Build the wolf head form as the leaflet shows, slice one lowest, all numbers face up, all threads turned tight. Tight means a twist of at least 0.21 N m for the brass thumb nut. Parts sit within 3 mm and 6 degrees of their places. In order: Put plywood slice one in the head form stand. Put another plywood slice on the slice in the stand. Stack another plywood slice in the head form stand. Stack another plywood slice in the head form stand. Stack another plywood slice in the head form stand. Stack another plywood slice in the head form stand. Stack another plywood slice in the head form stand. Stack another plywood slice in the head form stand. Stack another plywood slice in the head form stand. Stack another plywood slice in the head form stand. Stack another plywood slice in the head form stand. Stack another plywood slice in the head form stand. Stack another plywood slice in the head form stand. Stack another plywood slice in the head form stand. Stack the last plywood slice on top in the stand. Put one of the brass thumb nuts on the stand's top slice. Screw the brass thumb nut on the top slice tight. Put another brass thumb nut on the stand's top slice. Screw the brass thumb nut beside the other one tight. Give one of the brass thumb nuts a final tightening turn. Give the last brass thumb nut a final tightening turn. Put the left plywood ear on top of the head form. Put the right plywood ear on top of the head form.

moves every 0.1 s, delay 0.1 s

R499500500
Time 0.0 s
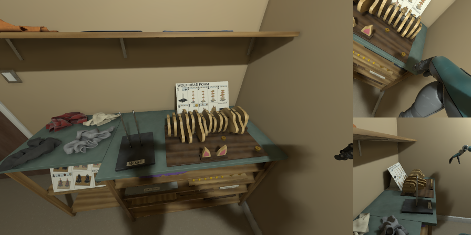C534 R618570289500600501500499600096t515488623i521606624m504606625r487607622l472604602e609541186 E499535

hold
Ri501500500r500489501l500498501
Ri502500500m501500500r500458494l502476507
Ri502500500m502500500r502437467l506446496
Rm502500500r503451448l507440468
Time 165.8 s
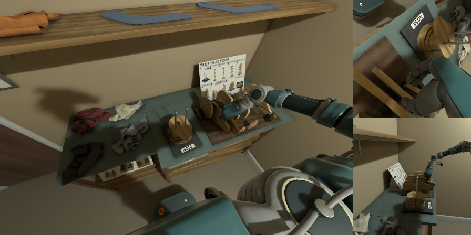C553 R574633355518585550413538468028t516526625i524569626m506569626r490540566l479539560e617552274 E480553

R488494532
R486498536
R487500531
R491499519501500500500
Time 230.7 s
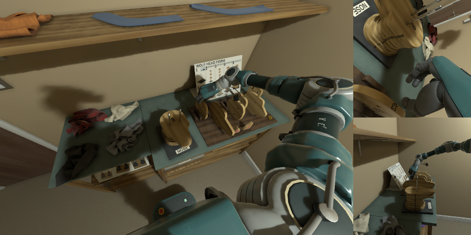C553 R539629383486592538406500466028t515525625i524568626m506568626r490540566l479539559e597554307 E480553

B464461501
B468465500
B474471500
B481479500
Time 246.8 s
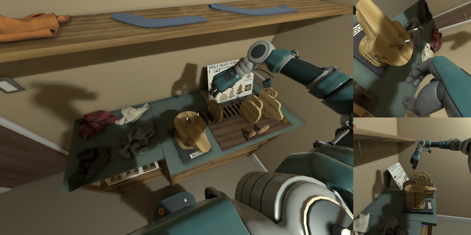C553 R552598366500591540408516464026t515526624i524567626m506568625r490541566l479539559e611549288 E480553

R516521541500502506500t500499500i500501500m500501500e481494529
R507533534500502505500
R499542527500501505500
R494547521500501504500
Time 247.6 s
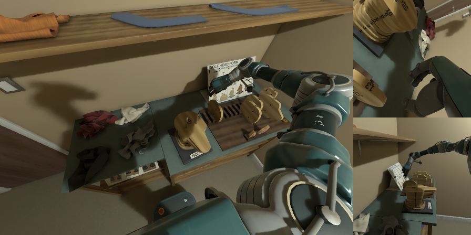C553 R557626392488592538406501466028t515526624i524568626m506568625r490541566l479539559e594554310 E480553

R499504499500500501500
hold
R499499498
hold
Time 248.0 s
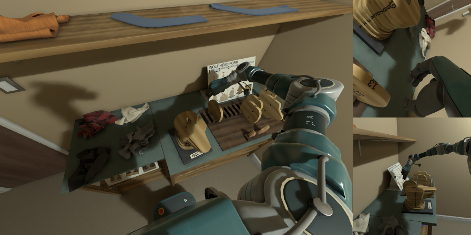C553 R556630394486591538406500466028t515526624i524568626m506568625r490541566l479539559e592557311 E480553

B499497500
B497493500
B495488500
B494483500
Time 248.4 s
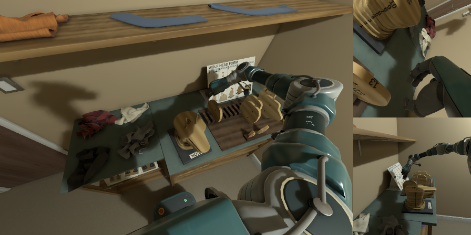C553 R557630394486591538406500466028t515526624i524568626m506568625r490541566l479539559e592557311 E480553

B492478500
B490474500
B488470500
B487466500
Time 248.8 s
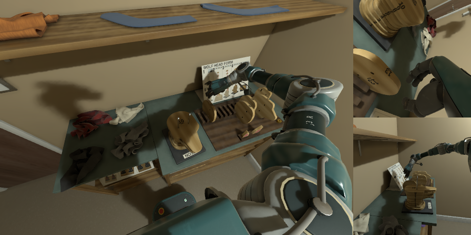C553 R557630394486591538406500466028t515526624i524568626m506568625r490541566l479539559e591557311 E480553

B486462500
B485460499
B484457499
B483455500
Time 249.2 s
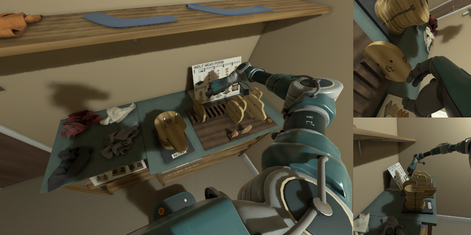C553 R557630394486591538406500466028t515526624i524568626m506568625r490541566l479539559e590557311 E480553

B482453500
B482453500
B482452500
B482452500
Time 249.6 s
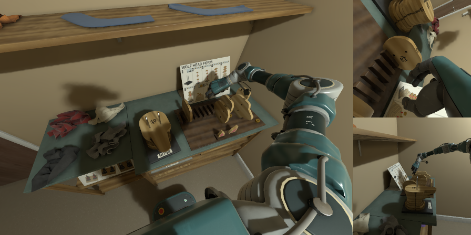C553 R556630394486591538406500466028t515526624i524568626m506568625r490541566l479539559e589557311 E480553

B482452500
B483454500
B483455500
B484457499
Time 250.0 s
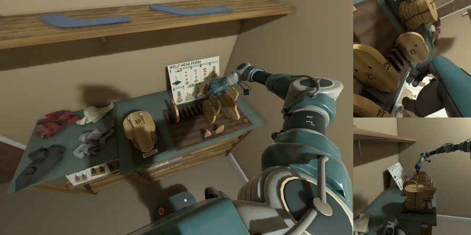C553 R556630394486591538406500466028t515526624i524568626m506568625r490541566l479539559e589557311 E480553

B484459500
B486463500
B487466500
B489470499
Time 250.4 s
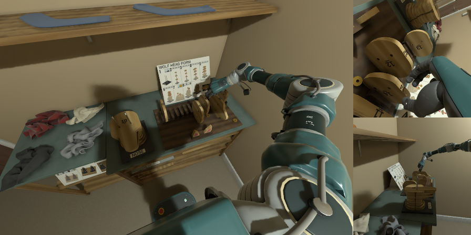C553 R556630394486591538406500466028t515526624i524568626m506568625r490541566l479539559e592557311 E480553

B490473500
B491478500
B493483500
B495488500
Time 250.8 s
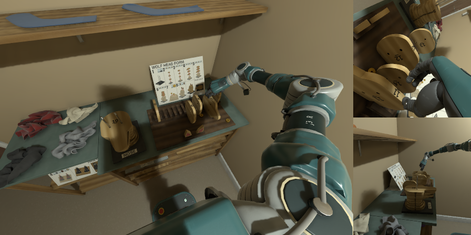C553 R556630394486591538406500466028t515526624i524568626m506568625r490541566l479539559e592557311 E480553

B497492500
hold
hold
hold
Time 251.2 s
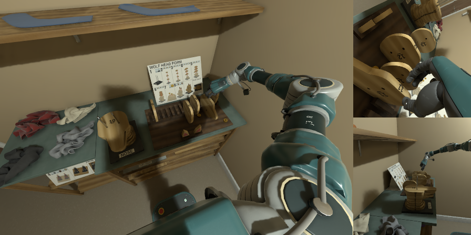C553 R556630394486591538406500466028t515526624i524568626m506568625r490541566l479539559e592557311 E480553

hold
hold
R500500498
R498504496
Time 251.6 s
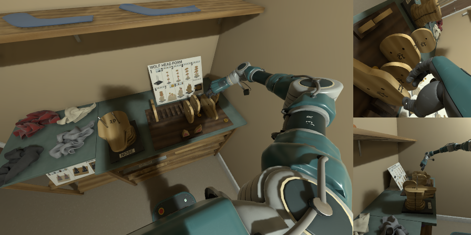C553 R556630394486591538406500466028t515526624i524568626m506568625r490541566l479539559e592557311 E480553

R497508494500499500500
R498512495e497512501
R499513497e496515502
R500515498e495516502
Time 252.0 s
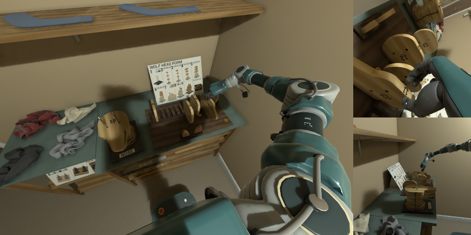C553 R556633393486591538406500466028t515526624i524568626m506568625r490541566l479539559e592559311 E480553

R499513499t500502500i500497500m500497500e494514503
R499509498t500504500i500494500m500495500e495510503
Rt500504500m500495500
R499500498t500504500i500494500m500495500
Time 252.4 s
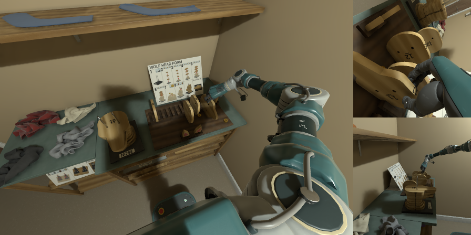C553 R556639393486591538406500466021t515528624i524564626m506565625r490541566l479539559e591564311 E480553

R499500498t500503500i500494500m500495500
Rt500503500i500494500m500495500
Rt500501500i500499499m500495500
Rt501500500i500498499m500499500
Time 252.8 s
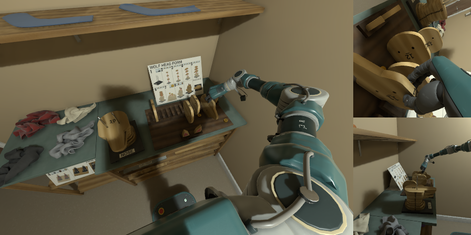C553 R556640393486591538406500466014t515530624i524559626m506559626r490541566l479539559e591565311 E480553

Rt501508498i499494498m500497498r500500499l500500499
R499497498t502516495i498491497m499494496r500500497l501500497
R499489498t502521493i498489497m499491496
R500478498r500500497l501501497
R500468498r500500497l501500497
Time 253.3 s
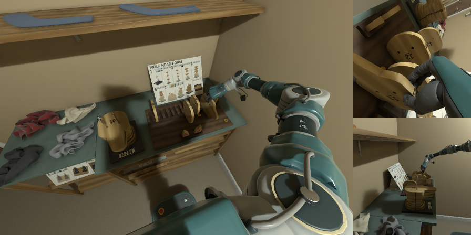C553 R556638393486592538406500466011t515532624i524558625m506558625r490540564l479539557e591564311 E480553

R499461498l500500498
R499454499r500500497l500500498
R499449499
R499447499i497490496r500501497l500501498e504481498
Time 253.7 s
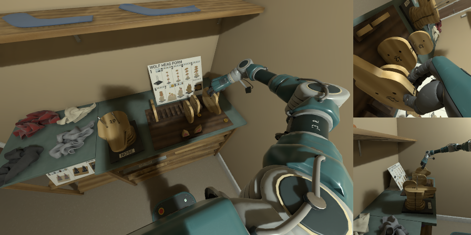C553 R556623393486591538406500466011t515532624i524557626m506558625r490540560l479539554e595558308 E480553

R499450498501500499500
R496460495502500497500
R493473491502500494500r499501498l500501499
R487484486504499490500
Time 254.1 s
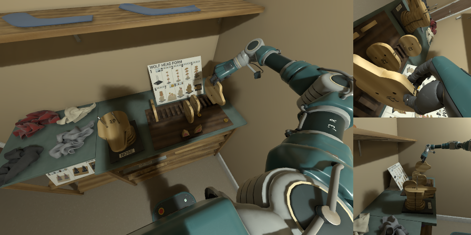C553 R556604393487591539406501466011t515532624i523557626m506558625r491541558l479540552e598551306 E480553

R483491482505499486500
R480494478507499483500
R479495478508499483500
R479495477508499483500
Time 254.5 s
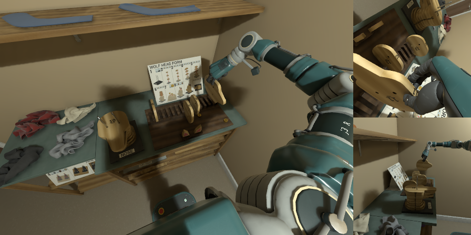C553 R550598386505589546409523465011t515532624i523557626m506558625r490542556l478541551e601548302 E480553

R480495478507500482500
R480495478507500482500
R479495478507499482500e494493507
R479496477507499482500e492491509
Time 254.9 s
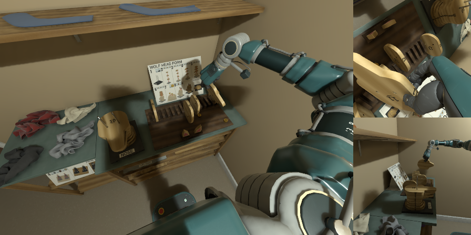C553 R542596378526579555418549469011t515532624i523558626m506558625r490542556l478541551e601546302 E480553

R479496477507499482500e489491512
R479496478507499482500t501519493m500493496r500501499l500501499e484492516
R479496478507500482500
R478497476508500482500
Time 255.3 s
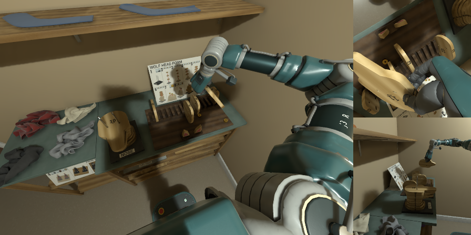C553 R534594369544563563435571474011t515532624i523558626m506557625r490542556l478541551e596543308 E480553

R477498474508499482500
R476499472507499482500
R474500471507500482500
R472501470508500482500e451490527
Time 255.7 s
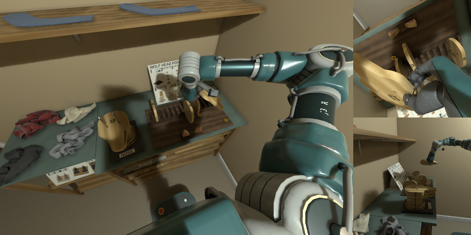C553 R525593359558543570456588482011t515532624i523558626m506558624r490543556l478542550e584539317 E480553

R472502468507499482500t500519494i499489496e442485524
R472502468507499482500e435481520
R472502468507500482500e428479515
R473502470507500483500e424479507
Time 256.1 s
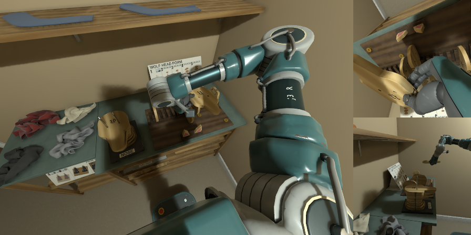C553 R514593347565518574481598492011t515531624i524557626m507557624r490543556l478542550e559533328 E480553

R476501472507500484500e426481499
R481501476506500487500e438486494
R486500482504500490500t500520493m499494498e453490492
R492500490502500494500e474495495
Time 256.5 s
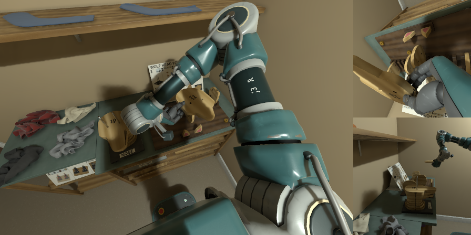C553 R505593335566496575504600502011t515531624i524557626m507557624r490543556l478542550e529525329 E480553

hold
R500500499
hold
hold
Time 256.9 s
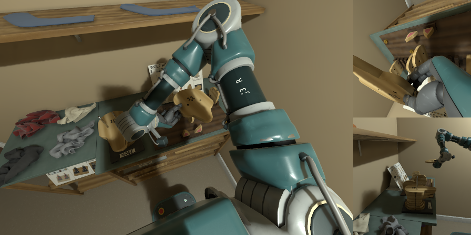C553 R503593333566491575509600504011t514531624i524557626m506558625r490543556l478542550e522524327 E480553

hold
hold
R499500498
hold
hold
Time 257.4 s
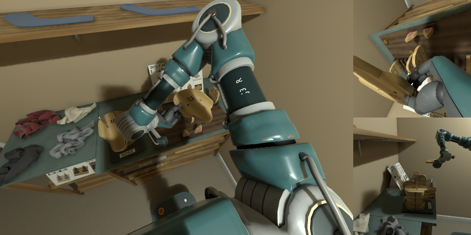C553 R503594333566491575509600504011t514531624i524557626m506558625r490543556l478542550e522524327 E480553

hold
B501502500
B503508500
B506517500
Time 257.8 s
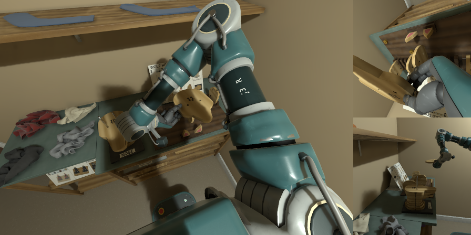C553 R502594333566491575509600504011t514531624i524557626m506558625r490543556l478542550e522524327 E480553

B510527500
Rt502521493 B513536500
B516543500
B518550500
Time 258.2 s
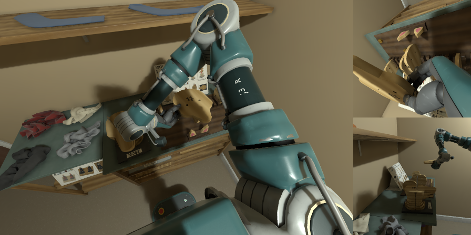C553 R502594333566491575509600504011t514532624i524557626m506558625r490543556l478542550e523524327 E480553

B520555500
B521560500
B523563500
B524565500
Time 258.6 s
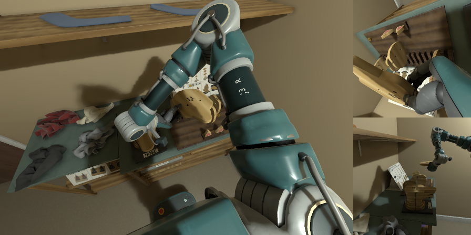C553 R502594333566491575509600504011t514532624i524557626m506558625r490543556l478542550e525524327 E480553

R499499499 B524565500
B523565500
B523563500
B522560500
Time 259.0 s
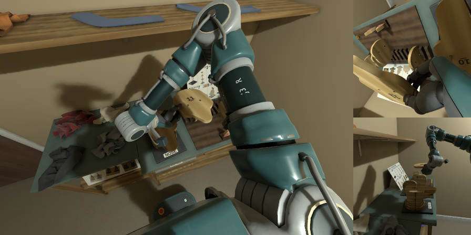C553 R502594333566491575509600504011t514532624i524557626m506558625r490543556l478542550e526524327 E480553

B520556500
B518550500
B516543500
B513536500
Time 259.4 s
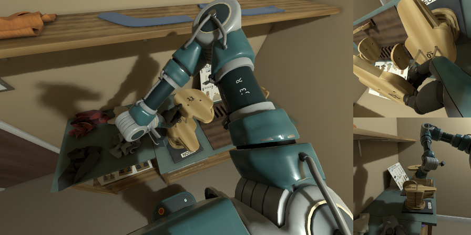C553 R503594333566491575509600504011t514532624i524557626m506558625r490543556l478542550e526524327 E480553

B510528500
B507519500
B504510500
hold
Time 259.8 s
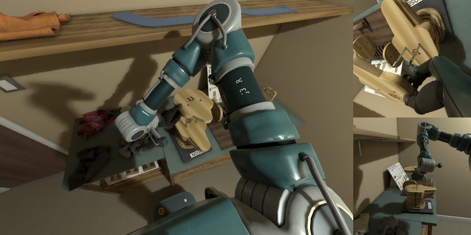C553 R503593333566491575509600504011t514532624i524557626m506558625r490543556l478542550e524524327 E480553

hold
Rt502521492m500495498
hold
hold
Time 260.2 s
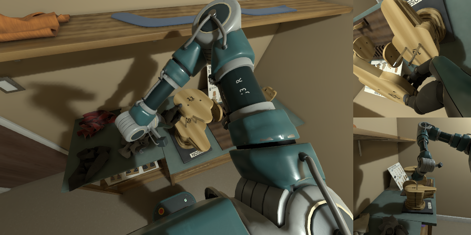C553 R502594333566491575509600504011t514532624i524557626m506558625r490543556l478542550e522524327 E480553

hold
hold
hold
R500510499502501503500
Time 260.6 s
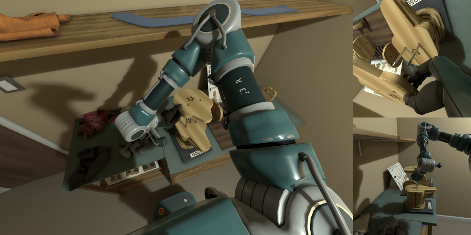C553 R502594333566491575509600504011t514532624i524557626m506559625r490543556l478542550e522524327 E480553

R500520499503502506500
R501524499503503506500
R501521499502502504500
R500517498501501502500t502520493i497488496m500493498
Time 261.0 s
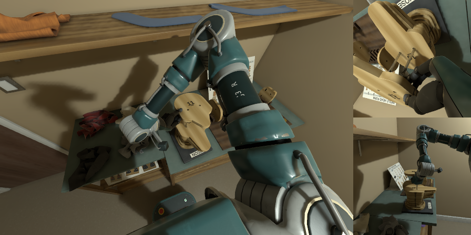C553 R503602333569494572502600507011t514532624i524558626m506559625r490543556l478542550e522529329 E480553

R499513498501500501500
R499507498
hold
hold
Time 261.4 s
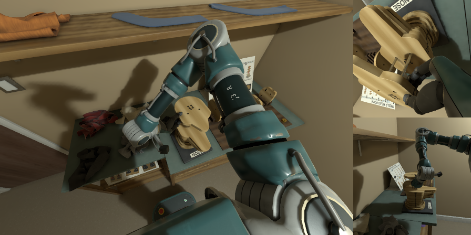C553 R503607333569494572500600508011t514532624i524558626m507559625r490543556l478542550e520533330 E480553

R500499499500500500500
hold
R499499499499500500500
R499499498498500500500
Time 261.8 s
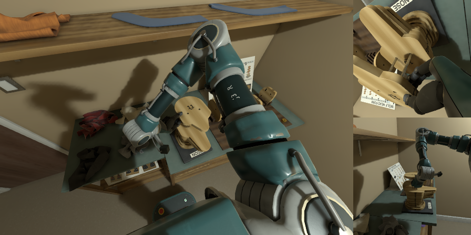C553 R503607333569495572500600507011t514532624i524558626m507559625r490543556l478542550e521533330 E480553

R499501498
R500503498499501500500
R499505499
R499506499500500500500
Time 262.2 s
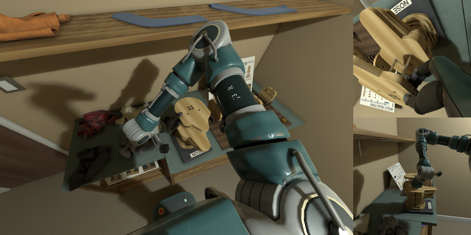C553 R503608333570497571499600505011t514532624i524558626m507559625r490543556l478542550e521533330 E480553

hold
hold
hold
hold
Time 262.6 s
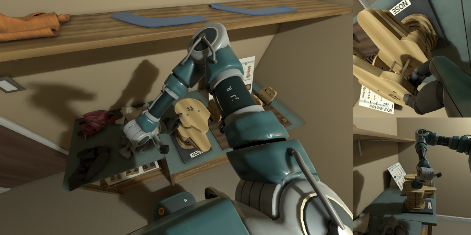C553 R503609333570497572499600505011t514532624i524558626m507559625r490543556l478542550e521535330 E480553

hold
R501499499
hold
hold
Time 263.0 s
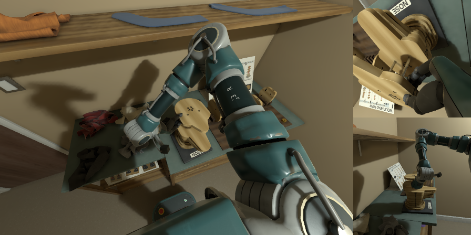C553 R503609333570497572499600505011t514532624i524558626m507559625r490543556l478542550e521535330 E480553

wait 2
R498503498500501501500
R498519498498501507500
R499535499496500514500
R500534499494500517500
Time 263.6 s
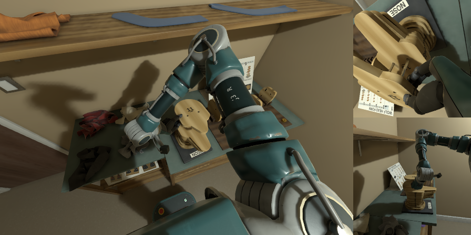C553 R503613333570501571494600504011t514533624i524558626m507559626r490543556l478542550e523536331 E480553

R499522498494500517500t503515495i498491496m499494497e527505504
R499511497495500513500t501505499i499497499m500498499e522498502
R498504497496499508500t501499500i500501500m500499500
R496501497496499505500t501498500i500501500m500500499
